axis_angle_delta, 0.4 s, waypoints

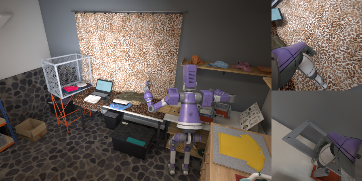R 449 -394 202, 2 -1 -100, 91 -42 2, 20, tips 16 29 124, 24 64 126, 7 65 125, -10 43 55. L 559 411 423, 67 -74 -2, -74 -67 0, 96, tips 15 12 123, 21 -106 124, 4 -106 125, -13 -107 122. Base. Camera -1641 557 1340, 90 4 -43, 4 -100 1

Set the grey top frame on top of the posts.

right position: -5.0 -10.8 0.5; rotation: -0.61 -0.56 -0.57 1.1; gripper: 0.5; thumb: 0.3 2.5 -0.9; index: -0.3 -1.6 -0.5; middle: -0.1 -1.2 -0.5; ring: 0.0 0.0 0.1
left position: 0.0 0.0 0.0; rotation: 0.46 0.85 0.26 0.2; middle: 0.0 0.0 0.0
base: 0.0 0.0 0.0
